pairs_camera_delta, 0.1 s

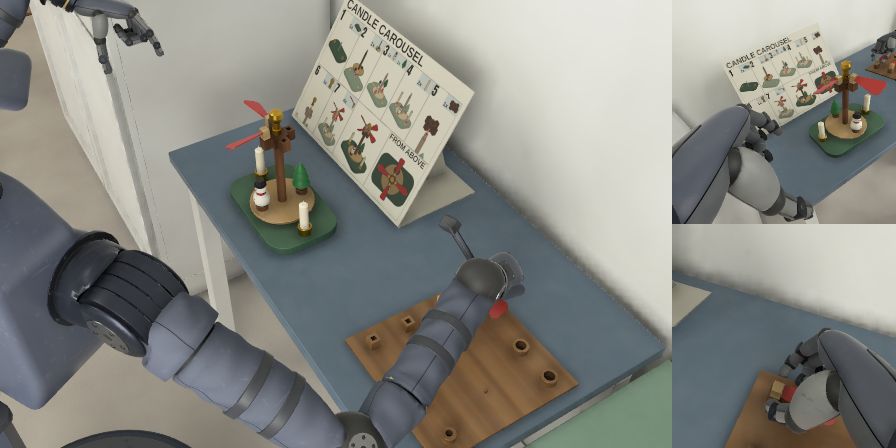R 247 100 1350, -24 34 91, 86 -37 36, 18, tips 15 24 124, 15 70 125, 6 44 74, -10 40 66, -22 39 60. L -380 -311 1451, 28 87 40, -93 34 -9, 59, tips 15 3 125, 15 -97 125, 6 -44 74, -10 -40 66, -22 -39 60. Base. Camera 1838, -1 -71 -71

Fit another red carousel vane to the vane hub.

R: position x=+0 y=+4 z=+4 rotation rx=-0.1 ry=+0.1 rz=-0.1 grip=-5 thumb thumb_x=+0 thumb_y=+3 thumb_z=+0 index index_x=+0 index_y=-4 index_z=+0 middle middle_x=+0 middle_y=+0 middle_z=+0 ring ring_x=+0 ring_y=+0 ring_z=+0 little little_x=+0 little_y=+0 little_z=+0 | L: position x=+0 y=+0 z=+0 grip=+1 thumb thumb_x=+0 thumb_y=+0 thumb_z=+0 middle middle_x=+0 middle_y=+0 middle_z=+0 ring ring_x=+0 ring_y=+0 ring_z=+0 little little_x=+0 little_y=+0 little_z=+0 | base forward=+0 left=+0 turn_left=+0.0
